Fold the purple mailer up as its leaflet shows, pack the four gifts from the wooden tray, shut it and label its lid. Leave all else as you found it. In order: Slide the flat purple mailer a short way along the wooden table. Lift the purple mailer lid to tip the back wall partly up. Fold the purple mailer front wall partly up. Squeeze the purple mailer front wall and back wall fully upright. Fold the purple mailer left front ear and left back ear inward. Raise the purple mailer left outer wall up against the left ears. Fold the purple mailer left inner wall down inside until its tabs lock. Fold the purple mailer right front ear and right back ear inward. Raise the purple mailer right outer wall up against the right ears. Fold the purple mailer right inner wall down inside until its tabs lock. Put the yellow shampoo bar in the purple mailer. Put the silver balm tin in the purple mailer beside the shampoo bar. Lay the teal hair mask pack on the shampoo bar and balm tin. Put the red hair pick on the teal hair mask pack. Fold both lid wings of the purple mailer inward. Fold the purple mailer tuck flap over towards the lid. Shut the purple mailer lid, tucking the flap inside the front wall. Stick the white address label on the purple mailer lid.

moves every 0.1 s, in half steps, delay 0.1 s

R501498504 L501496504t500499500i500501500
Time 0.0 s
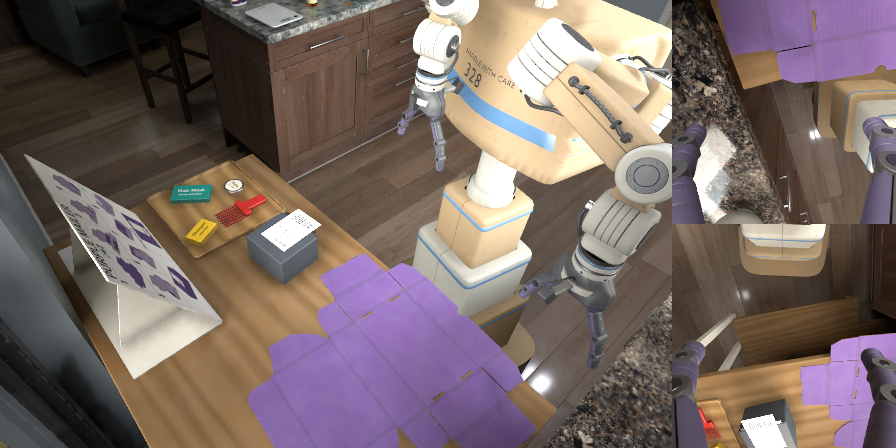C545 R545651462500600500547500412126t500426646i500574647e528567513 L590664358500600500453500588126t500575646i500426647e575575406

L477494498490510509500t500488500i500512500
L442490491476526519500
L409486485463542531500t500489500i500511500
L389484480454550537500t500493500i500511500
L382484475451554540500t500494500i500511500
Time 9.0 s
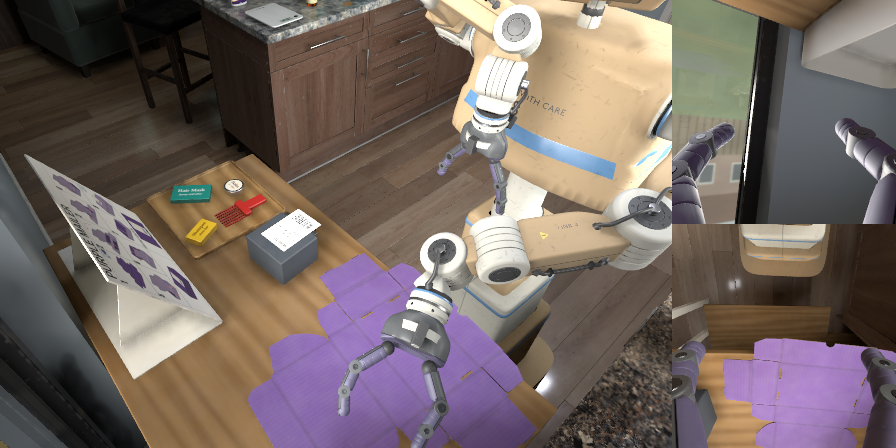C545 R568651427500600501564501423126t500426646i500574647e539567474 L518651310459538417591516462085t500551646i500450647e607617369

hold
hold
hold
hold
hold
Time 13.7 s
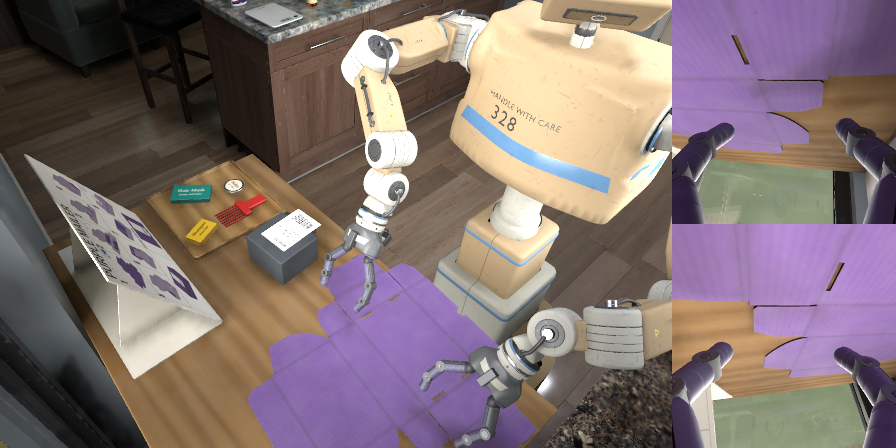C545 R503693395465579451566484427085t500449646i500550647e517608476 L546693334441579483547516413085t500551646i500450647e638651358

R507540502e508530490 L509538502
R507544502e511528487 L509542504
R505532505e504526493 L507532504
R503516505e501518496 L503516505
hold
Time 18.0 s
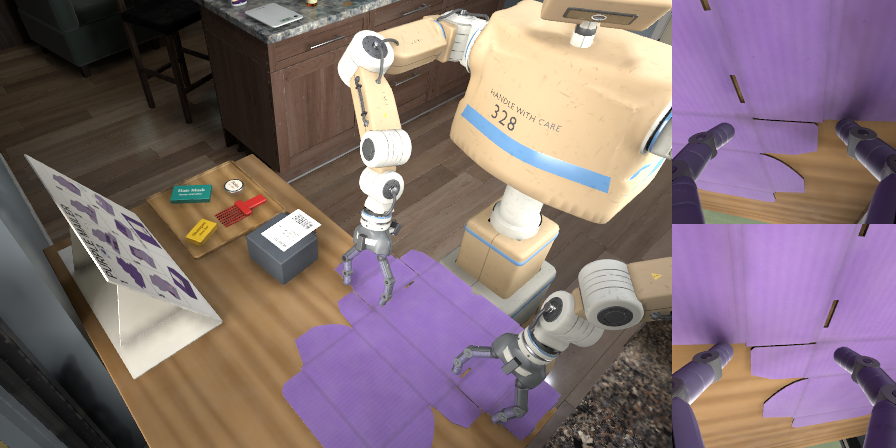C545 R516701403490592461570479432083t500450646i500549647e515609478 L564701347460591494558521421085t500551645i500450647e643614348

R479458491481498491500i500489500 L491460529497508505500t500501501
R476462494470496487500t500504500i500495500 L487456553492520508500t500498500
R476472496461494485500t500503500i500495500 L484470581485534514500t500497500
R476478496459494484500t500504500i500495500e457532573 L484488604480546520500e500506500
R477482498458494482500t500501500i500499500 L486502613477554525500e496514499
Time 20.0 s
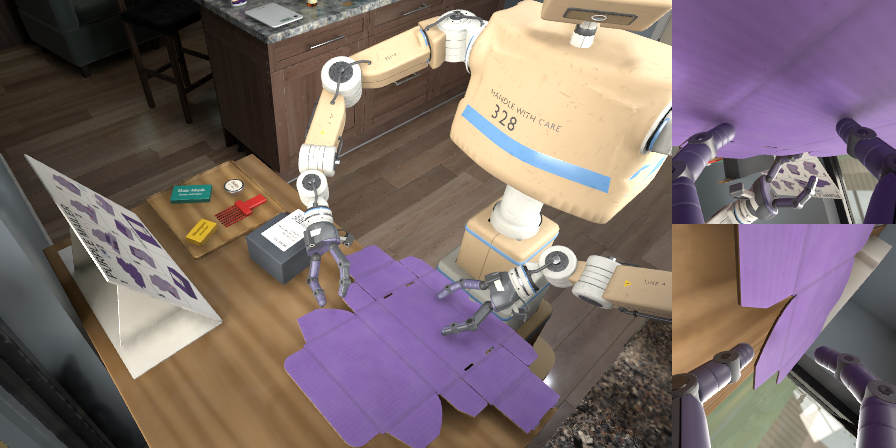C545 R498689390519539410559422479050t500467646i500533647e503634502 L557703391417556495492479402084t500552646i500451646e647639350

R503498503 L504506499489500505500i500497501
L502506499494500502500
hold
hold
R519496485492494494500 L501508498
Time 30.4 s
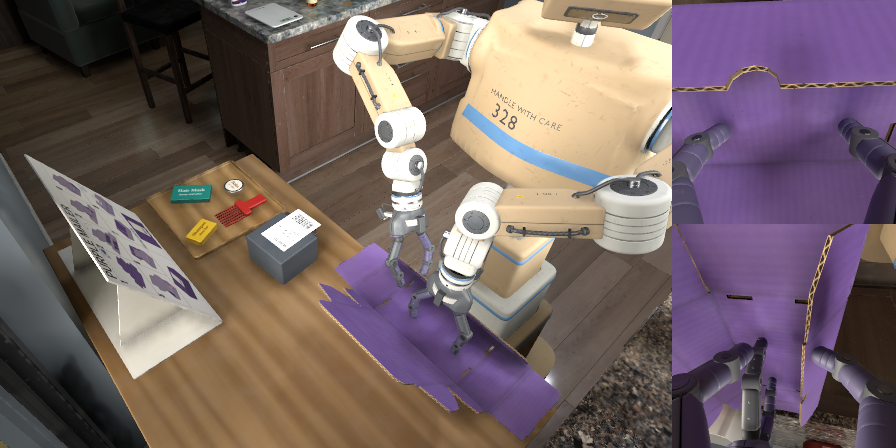C545 R541692406513588454580518557047t500466646i500530646e511605483 L550703380489599492566501425090t500553646i500447646e604614372

R533494531493500506500i500493499
R538500534490496509500i500496500 Lt500497501
R540510533483488513500i500499500
R526498537482486511500i500501500
R497460544490492503500i500503501e476474550
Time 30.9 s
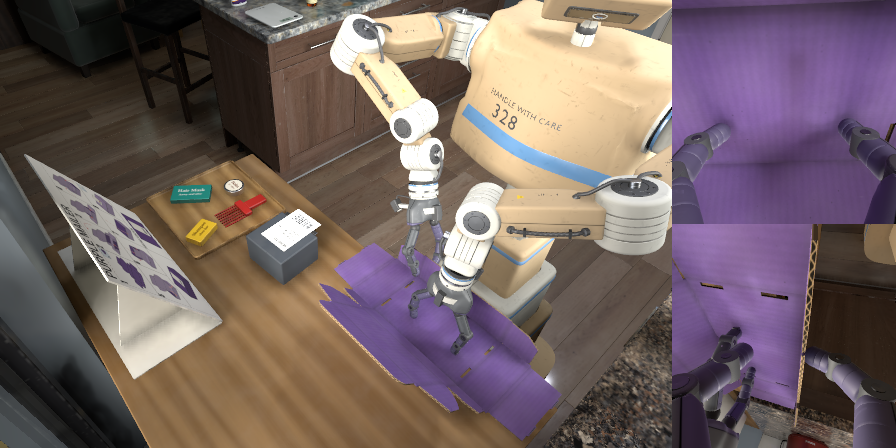C545 R549693414509584446575530559042t500466646i500524645e510605485 L550703380489599492566501425090t500553646i500447646e604614372

R458450546496494486500i500505501e458474592
R420480542499492463500i500505501e441522631
R393518532498490445500i500505501e447564630
R384546522495488441500
R397562509494490452500
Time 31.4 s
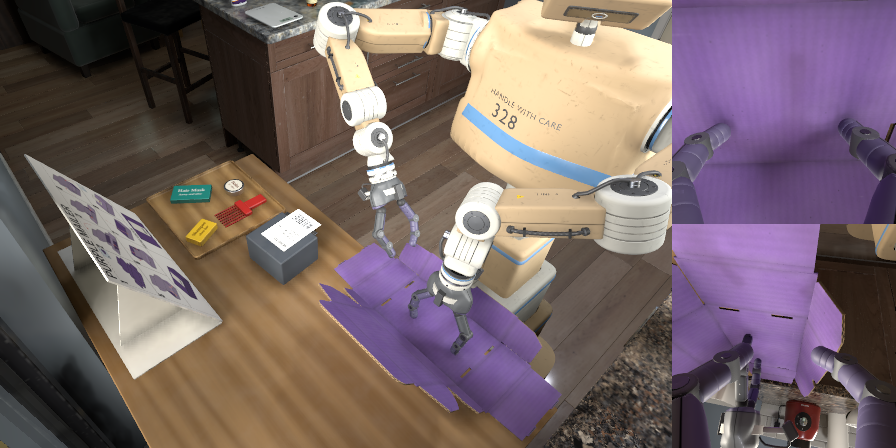C545 R532689423535576445577511563048t500466646i500531647e499608509 L550703380489599492566501425090t500554646i500447647e604614372

R433570495495494474500 Lt500497501
R465558486499498490500i500501500 Li500496501
R487532491
hold
hold
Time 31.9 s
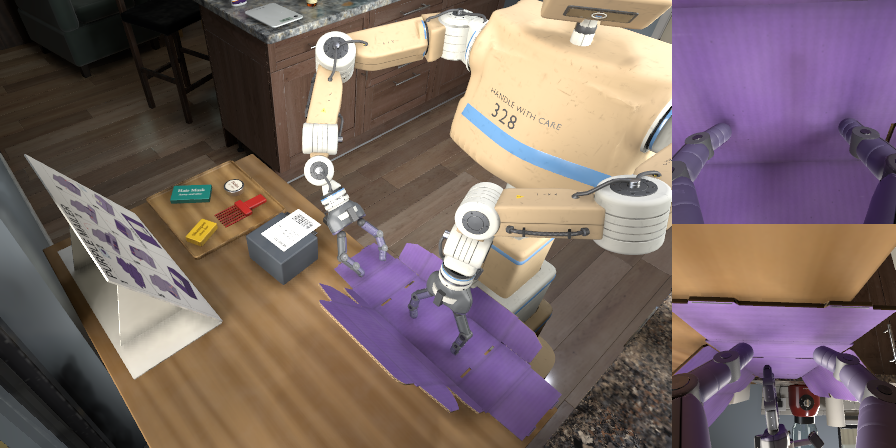C545 R520702423550567445575499566050t500466646i500533647e499623509 L550703380489599492566501425090t500554646i500448647e604614372

Lt500496501
hold
Li500495501
R501498498
hold
R501498498
hold
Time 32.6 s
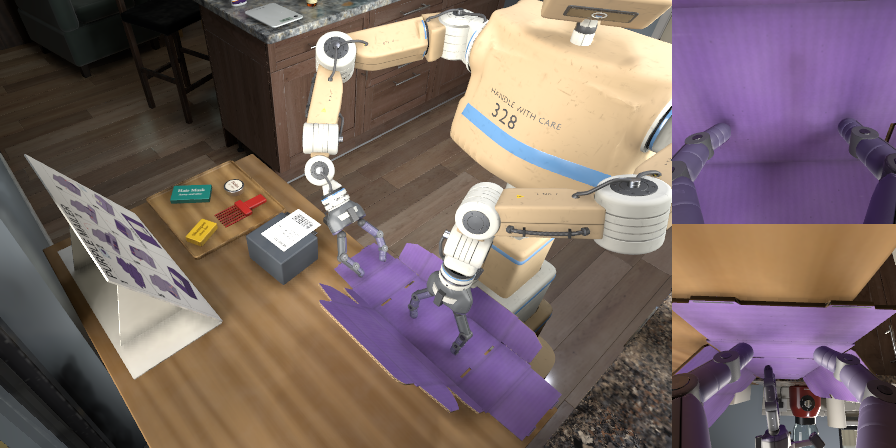C545 R520702422549567445575499566050t500466646i500533647e499623509 L550703380489599492566501425090t500554646i500447647e604614372

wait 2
Rt500491501i500509501 Lt500496500i500495500
Rt500467500i500532500
Rt500447491i500555491
Rt500446481i500557483
Rt500464480i500541480 Lt500497501
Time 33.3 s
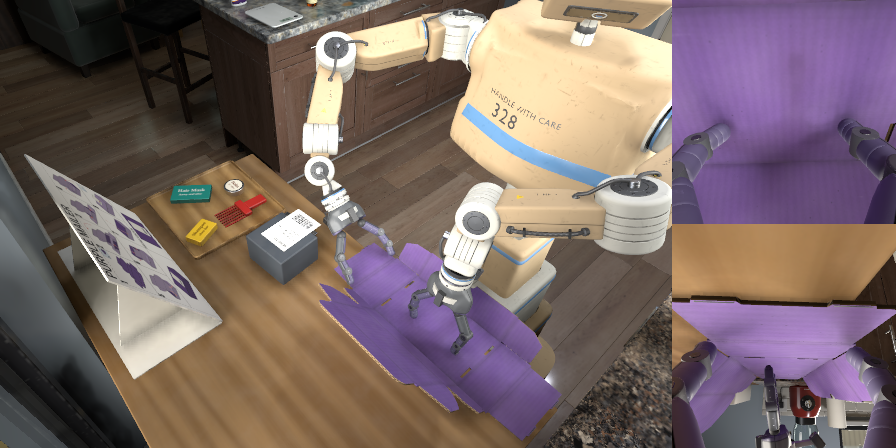C545 R520702422549567445575499566126t500425644i500572646e499623508 L550703380489599492566501425090t500553646i500447646e605614372

Rt500482486i500521486
hold
Rt500496496
Rt500498497
R510508489499500502500t500499499
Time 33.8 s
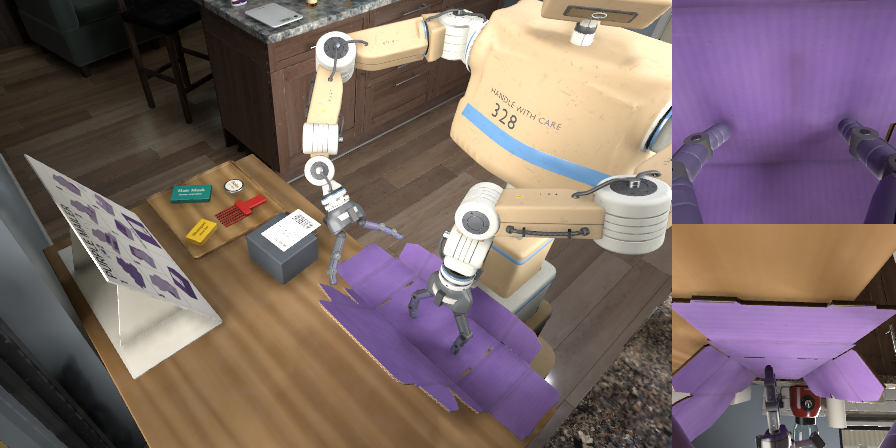C545 R520702422549567445575499566126t500400627i500602629e499623508 L550703380489599492566501425090t500553646i500447646e604614372

R522522474497500505500
R534526462497498505500
R538516457499500504500
R542506454 Li500496501
R542500454
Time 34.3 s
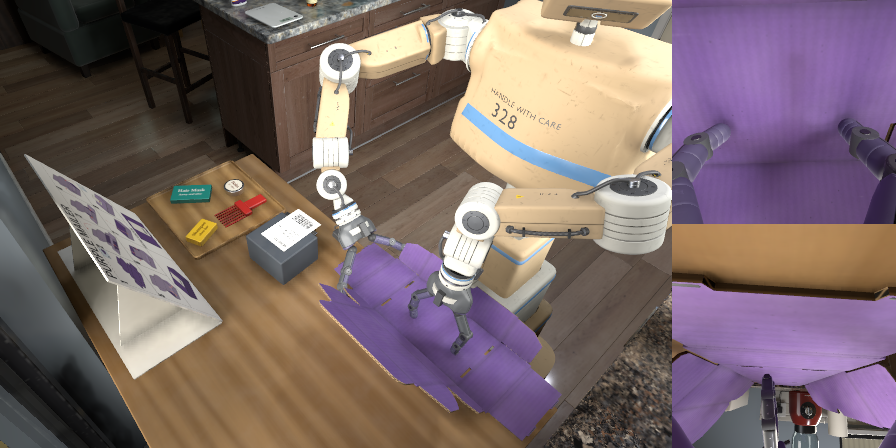C545 R526707414547568444575502566126t500398626i500602629e501627502 L550703380489599492566501425090t500554646i500447646e604614372

R547494450501498498500
R549490450507498494500 Li500495501
R537490461507500494500
R518492483
Li500495501
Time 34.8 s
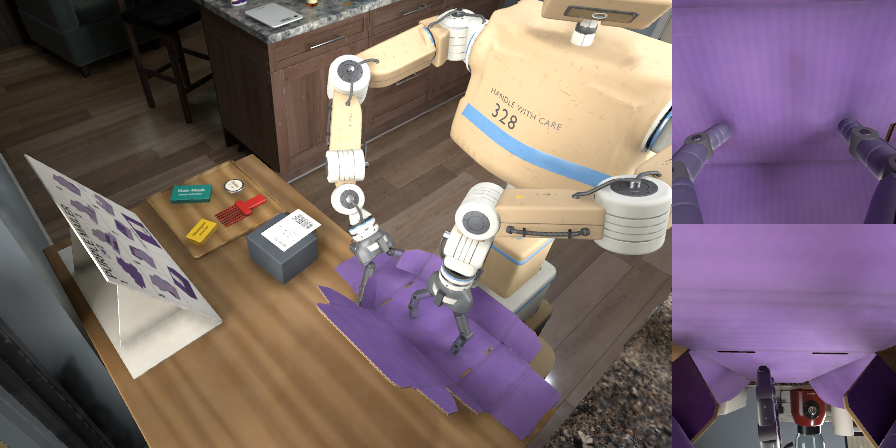C545 R535706403550568446575498566126t500398626i500602629e506629492 L550703380489599492566501425090t500553646i500447647e604614372

hold
Rt500501500
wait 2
R501500502
hold
Rt500498499
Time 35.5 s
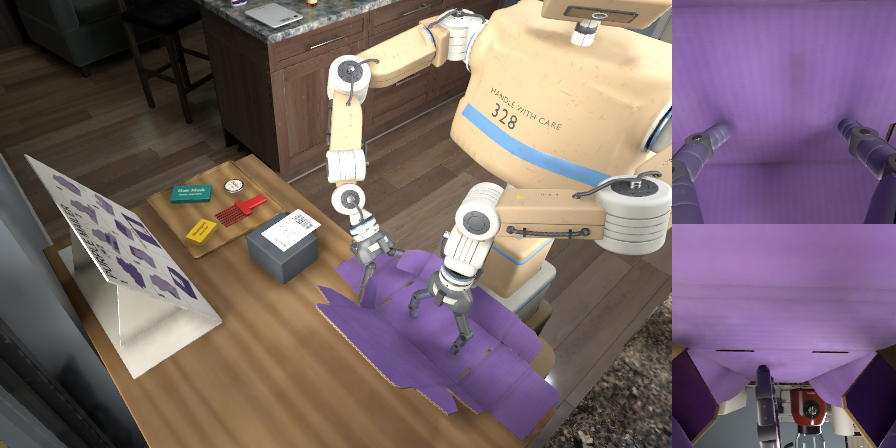C545 R535706404550568446575498566126t500400627i500602629e506629491 L550703380489599492566501425090t500553646i500447647e605614372

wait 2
R502496499502500501500t500504504i500494504
Rt500505504
R504494499503500503500i500494504
Rt500506505i500494503
R504494499t500501500i500499500 Lt500497501
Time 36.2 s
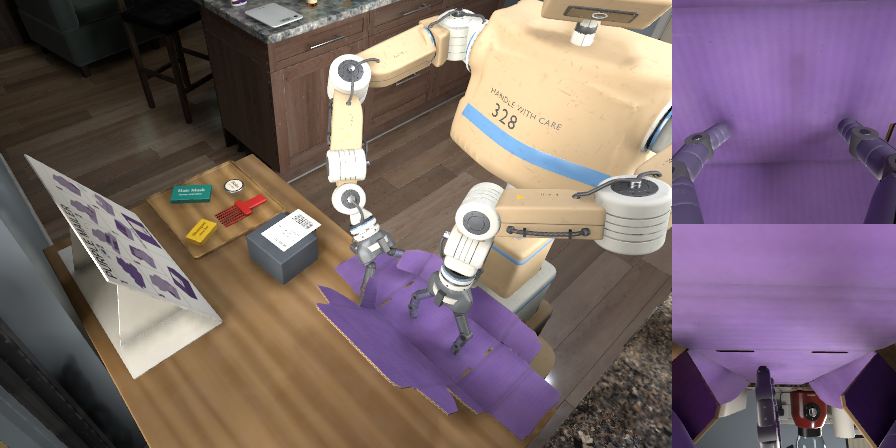C545 R535706404549569447575497566126t500402630i500597632e506628491 L550703380489599492566501425090t500553646i500447647e605614372

R503492497503500503500t500506504i500492506 Li500495500
R503490497t500512507i500483510
R501488498t500516509i500474513
R504490499
R506492498t500516509i500475509
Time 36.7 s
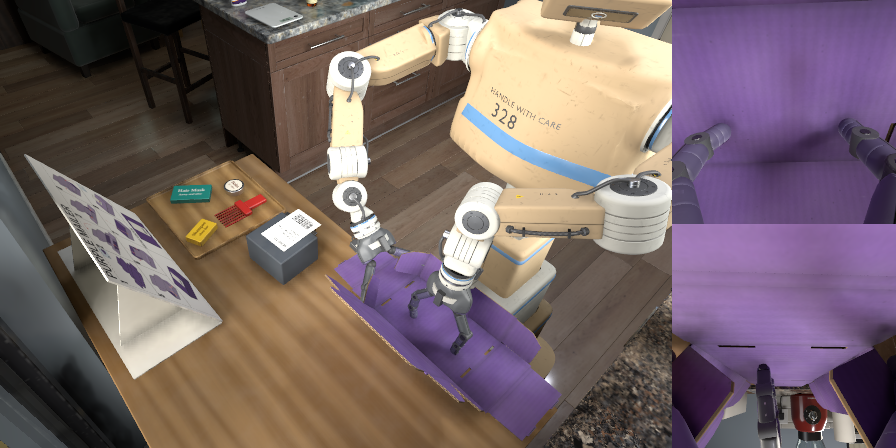C545 R535705404548571448575498566126t500411635i500587638e506626491 L550703380489599492566501425090t500554646i500447646e604614372

R505492497t500515508
R503492497t500515508i500482506
Rt500525511i500472509
R505496497t500524510i500471509
Rt500524509i500469509
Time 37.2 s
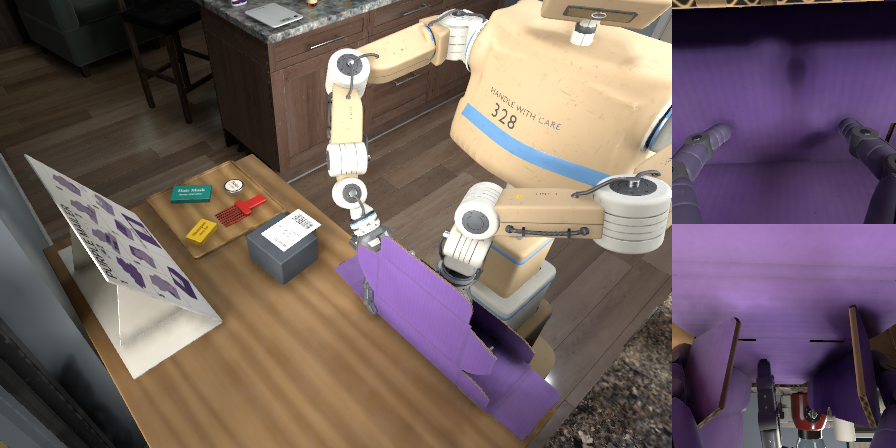C545 R535703405548571448575498566126t500422642i500574644e506625491 L550703380489599492566501425090t500554646i500447646e604614372

Ri500468508 Li500494501
Ri500467508
hold
L504516501t500502500i500488500
R507504496 L505500503t500516500i500474498
R506508498 L507478504500502500500t500523499i500470497
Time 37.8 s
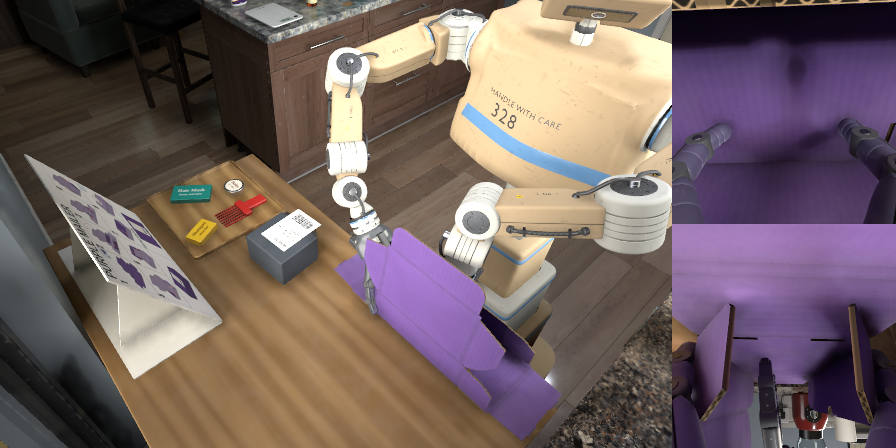C545 R534703405547571447576499566126t500424645i500575645e505625492 L550703380489599492566501425092t500554646i500445647e605614372

L518440504499508502500t500518499i500475494e517444487
R505510505e504502491 L532410502498518509500t500506500i500497500e541426467
L550418495501538518500t500501500i500507502e579438438
R502510508 L561436488503556528500i500509503e616472414
R497510513 L563458488504564532500t500499500
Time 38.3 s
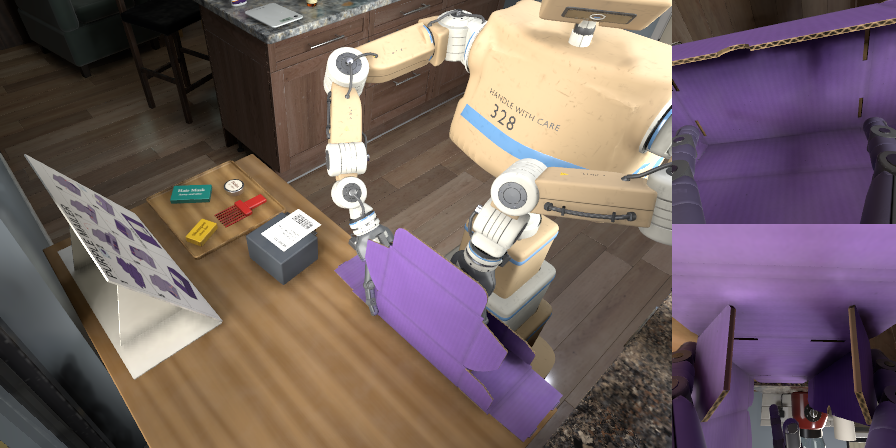C545 R534703404548570447575499566126t500424645i500575645e505624491 L557688380479598495550506414126t500575646i500423646e614602364

R489510521 L556468492503566534500t500499500
R481510532t500521506i500466507 L547476498503566534500
R475510538 L539484500502566532500
R469510541 L536498495504566532500
R469510541 L535514485505566534500
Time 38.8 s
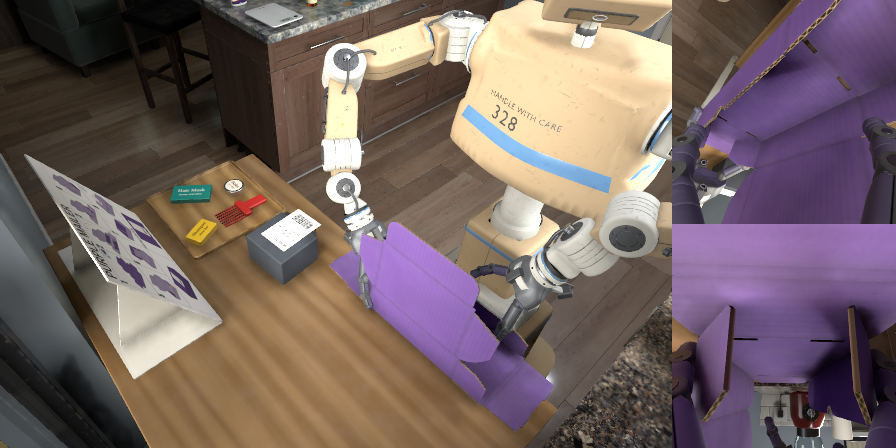C545 R531703409548570447575499566126t500424645i500575645e503624495 L569681378454587517490515402126t500574646i500426646e648606347

R471510539 L538530471503568534500
R474510536502500499500 L537540461501568535500
R479510530 L530554449503564534500
R488510524 L516564442502556531500
R492510517i500465507 L493566444501536520500
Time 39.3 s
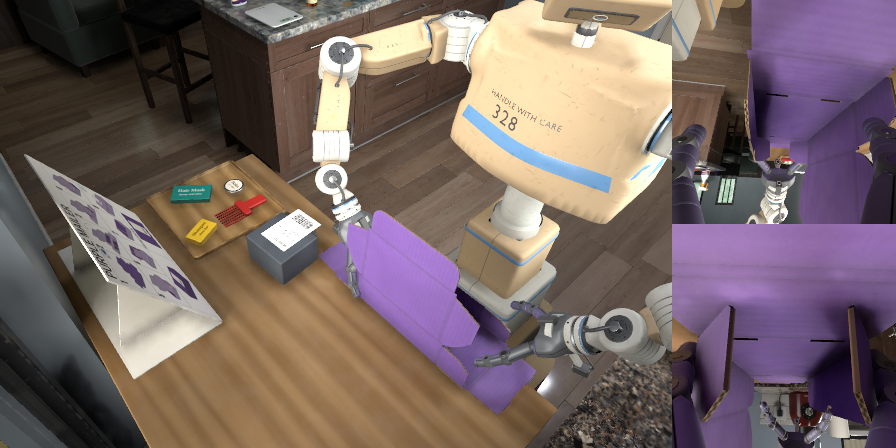C545 R525703416548570447575499567126t500424645i500575645e501623502 L577692368449570550434506425126t500574646i500426646e665618345

L476558457498516509500
L479536476499506502500
hold
L499498502
hold
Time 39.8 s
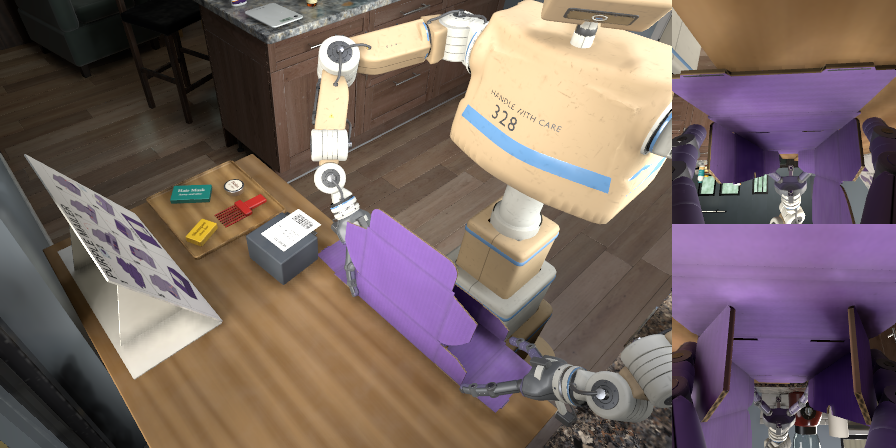C545 R524703416548570447575499567126t500424645i500575645e501623503 L574702360452567557425501434126t500574646i500426646e653624346

hold
Lt500505498i500496498
Lt500514492i500486493
Rt500520506i500464508 Lt500522485i500477487
Lt500522483i500476485
Lt500515487i500484488
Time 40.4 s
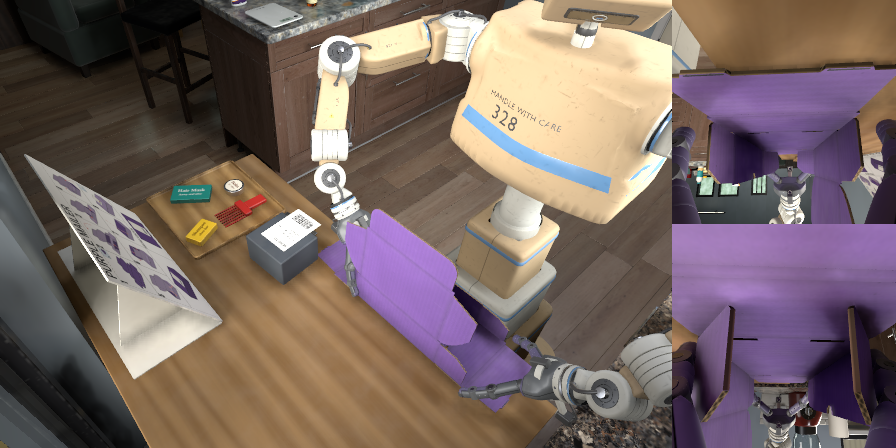C545 R524703416548570448575499567126t500424645i500575645e501623502 L574702360452567556425501434126t500587639i500414641e653624346

hold
Lt500502498
hold
Lt500494505i500506503
L503498505501498502500t500488510i500513508
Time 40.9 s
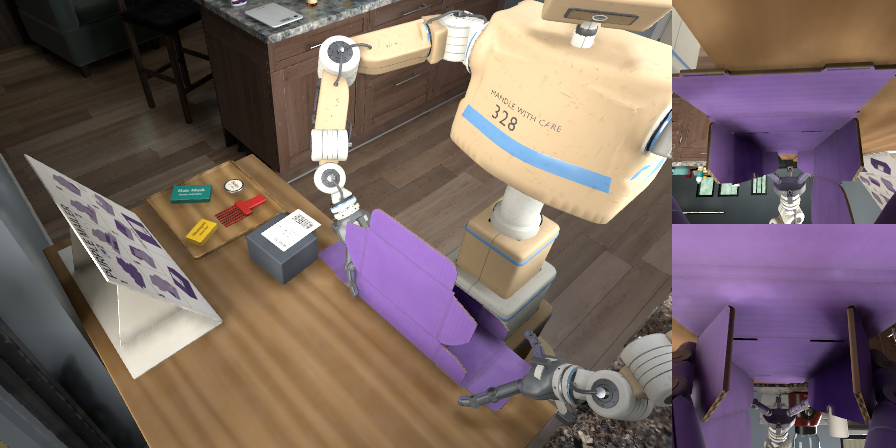C545 R524703416548570448575499567126t500424645i500575646e501623502 L574702360452567556425501434126t500602626i500398629e653624346

L504498509t500488510i500513509
L499498513502498501500t500488509i500512508
L491498515502498501500t500488508i500511507
L488500516503500503500t500488508i500514509
Rt500520506i500463507 L488500518503500503500t500490507i500512507
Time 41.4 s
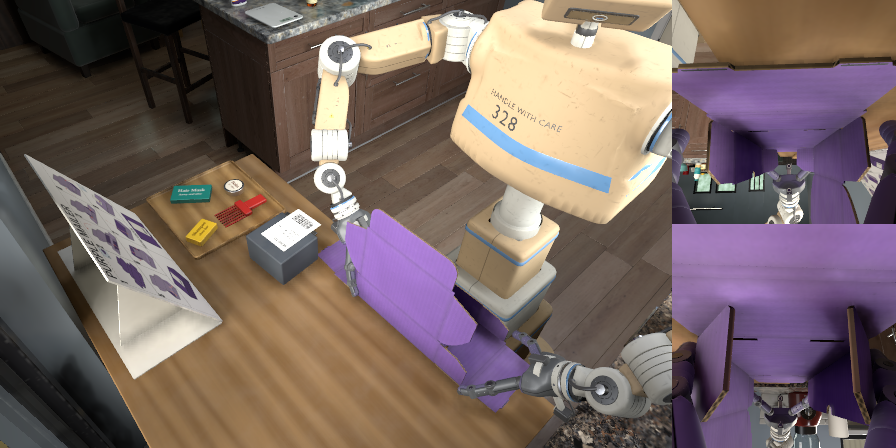C545 R524703416548570448574499567126t500423645i500575646e501623502 L573702363450565557426501433126t500583641i500416641e655625346

L490500517t500491504i500512505
L490498515502500501500t500491502i500513502
L491496513503500503500t500492500i500512500
L494496510t500507497i500511500
L498496507t500499501i500510503
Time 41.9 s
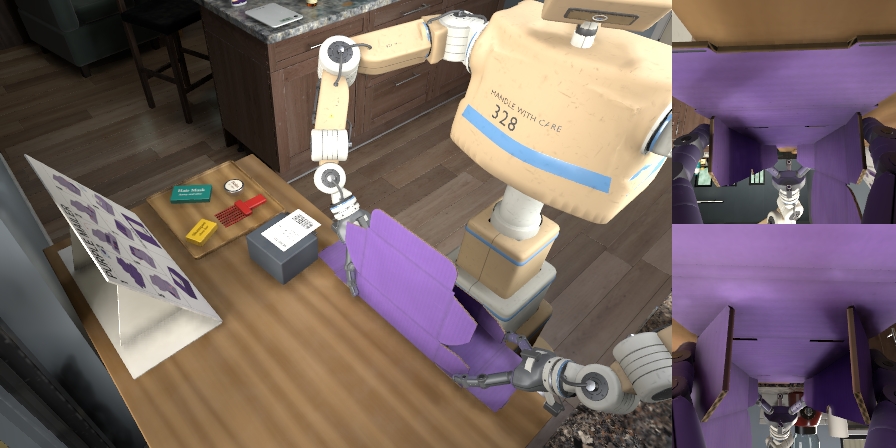C545 R524703416548570448574498567126t500423645i500574646e501623502 L571703365448563558426501433119t500570646i500435647e653627347

L498496507501500502500t500486505i500522505
L498496507t500474506i500537503
Li500534501
L499496502t500479501i500531495
L498494501500500500500t500483498i500523493
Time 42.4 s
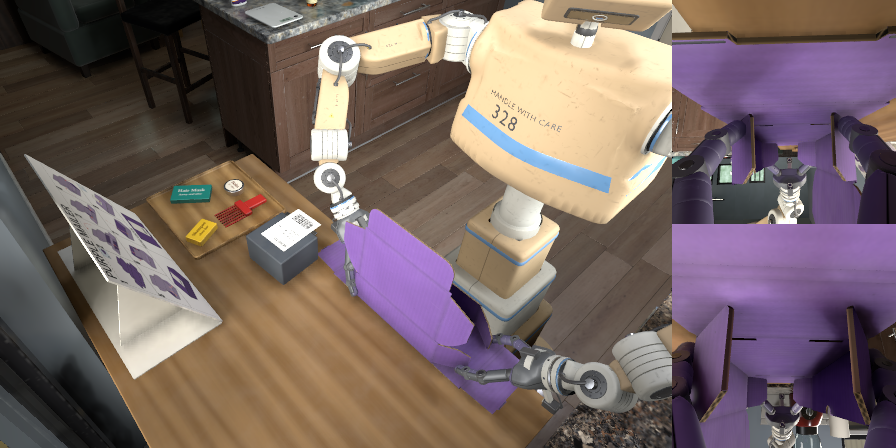C545 R524703416548570447575498566126t500422644i500574646e501623503 L570702367448562559426501433073t500553650i500463651e654628347

L497494503t500476494i500526489
Lt500482493i500514493e492494500
L496496507t500494497i500503498
Rt500520506 L494496508t500507500i500491502
L494496510498500499500t500510501i500489503
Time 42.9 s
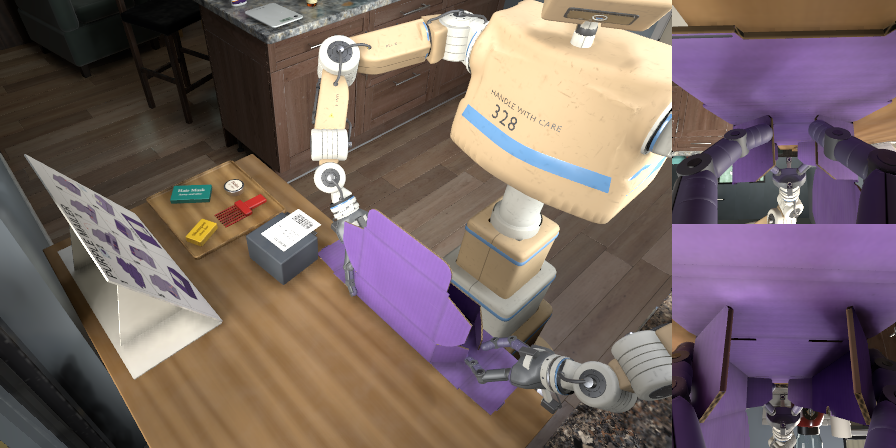C545 R524703416548570447575498566126t500422644i500574646e500623503 L570702367448562559426501433031t500530645i500482643e653627346

L494496510495500497500
L496494509495500495500t500496501i500493502
L496494509494500493500t500493500
L496496507494500493500t500492501
L498496507t500494500
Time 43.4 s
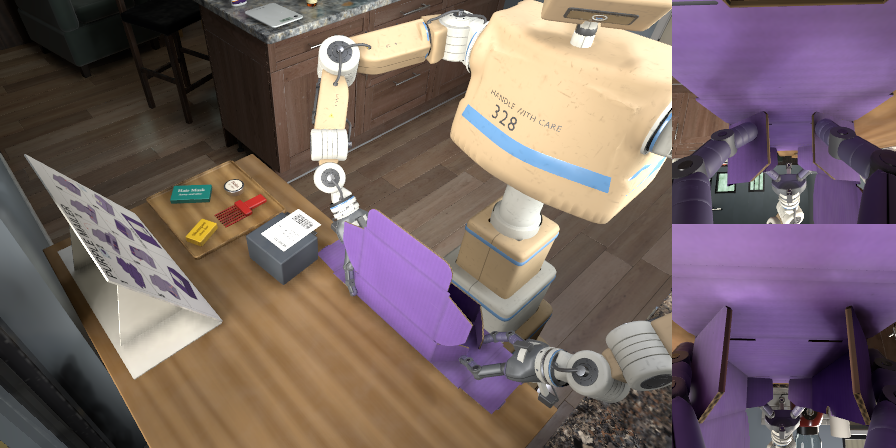C545 R524703417548570448575498566126t500422644i500573646e501623503 L568702368450566556426501433048t500534646i500469647e652625346

Lt500495500
hold
R501498502500500500500 L501496502
hold
L501498504t500497499
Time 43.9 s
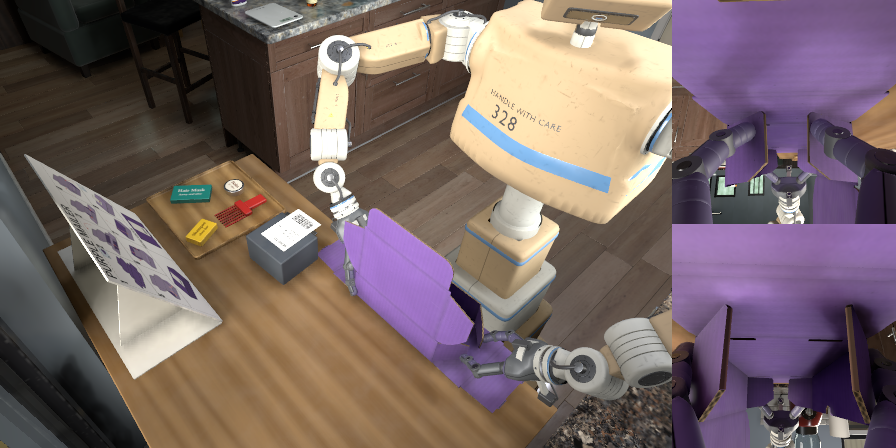C545 R524703417548570448575498566126t500422644i500573646e501623503 L568701368451567555426501433045t500530647i500468647e651624346

Lt500498499
hold
Lt500499499
R501506504 L498496507498500499500
R500510506501500502500 L494494510496500499500i500501499
R500512508 L489492513491500496500t500499500
R500510506501502502500 L488488516487500491500i500501499
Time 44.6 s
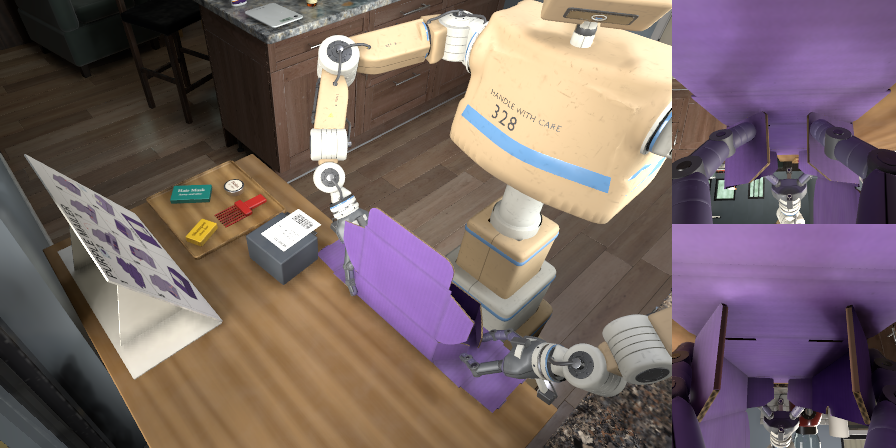C545 R524703417548570448575498566126t500422644i500574646e500623503 L568701369452569554426500433045t500530645i500469646e651624346

L488488516489500490500t500500501
L489490513490500492500i500501500
R502508506 L493492512492502494500t500501500
L492492510493502496500i500501501
L492492510495500495500
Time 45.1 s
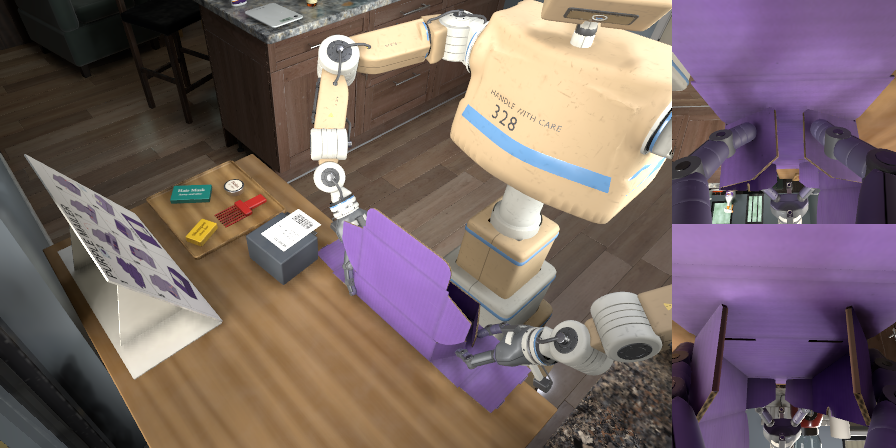C545 R524703417547571447575499566126t500422644i500574646e500623503 L566700370457577547426500433045t500531646i500469646e647620347

L493492512495500495500
L493492512495502495500
L490492511495502497500
L484492519487498497500
L476490533479492497500
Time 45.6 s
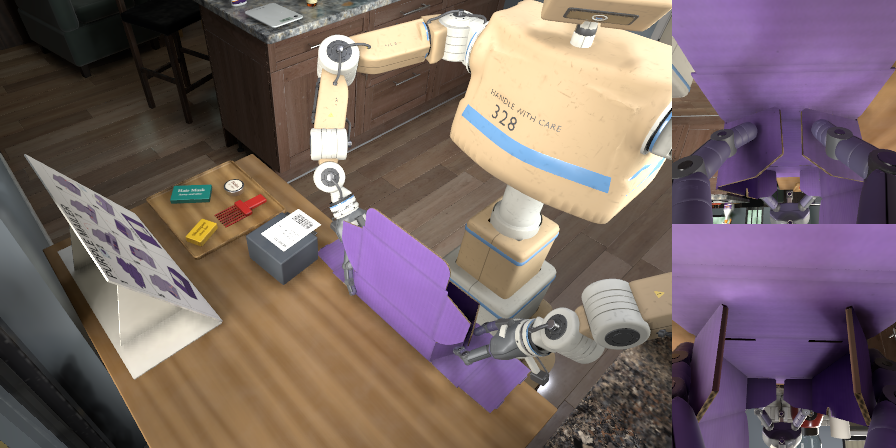C545 R524703417547571447575498566126t500422644i500574646e500623503 L565700371461581543426500433045t500531646i500470647e644618347

L476490533481492499500
Li500498501
Lt500501501
Li500496502
hold
L494494510i500495501
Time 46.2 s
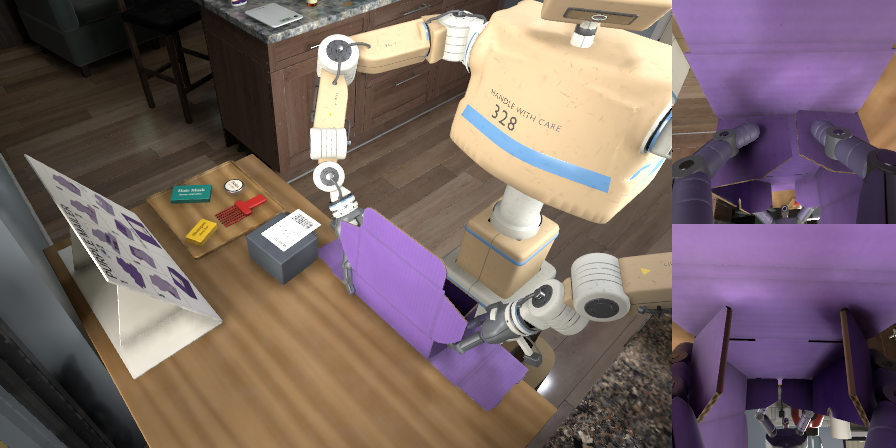C545 R523703417547571447575498566126t500421644i500574646e500623504 L562699375461586533429494430043t500531646i500472646e641616348

hold
L492494510501504502500i500494501
L491496513501508502500
L489496513501512502500t500502500i500493501
L489496513501512502500
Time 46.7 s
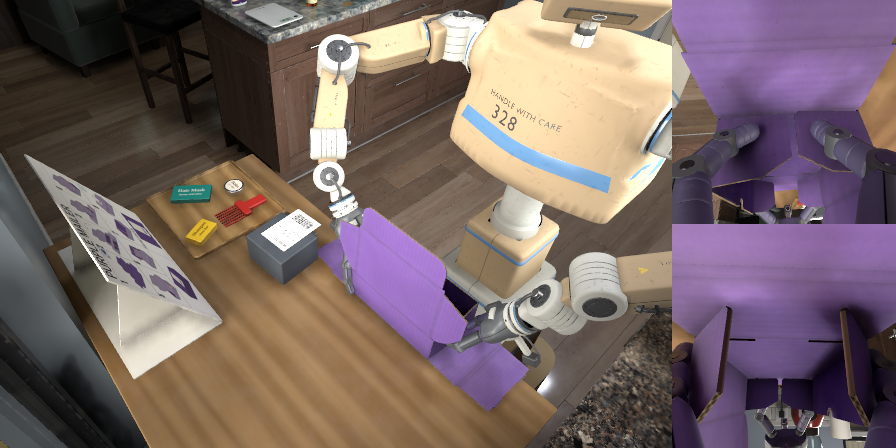C545 R523703418547571447575498566126t500421644i500574646e500623504 L562699375462586534427494432042t500531646i500472646e640615348

L489494513501508502500i500492501
Lt500503500
Li500492501
Lt500504500
Lt500504501
Lt500505501
Lt500507501i500490501
L496486507503498503500t500521500i500476500
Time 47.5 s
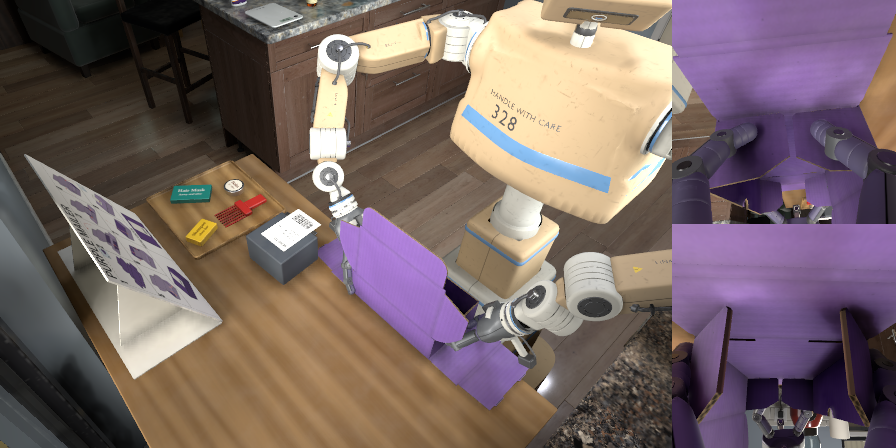C545 R523703418548571448575499566126t500421644i500574646e500623504 L561699376464586535423494436044t500531646i500470646e638615349

L500474500505496503500t500533498i500460497
L513460486495490505500t500538496i500458495
L528450474481484507500t500529495i500468493
L545454467463480510500t500505500i500497500
L555462467445480510500t500490503i500512503
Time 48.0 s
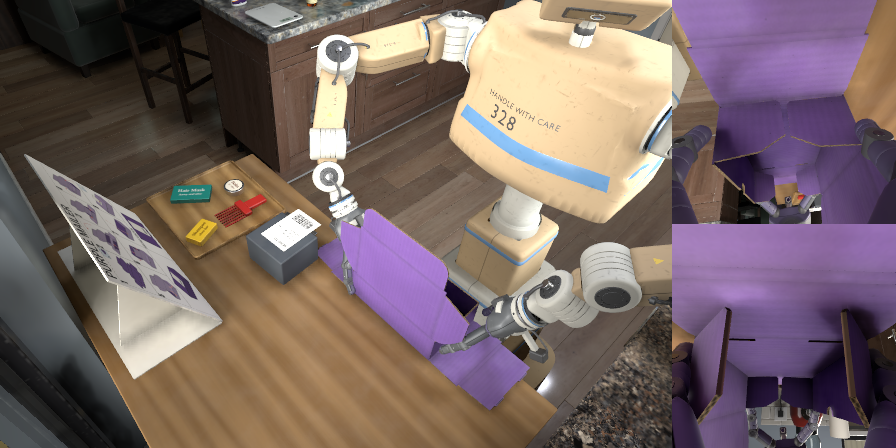C545 R523703418548571447575499566126t500421644i500574646e500623503 L564692373459587528428488432126t500571643i500428643e645611347

L562466467432480510500t500486503i500516504e516454504
L560470468428478509500t500491502i500511503
L561496474438482508500
L567530480450486507500
L556554492470492504500i500501500
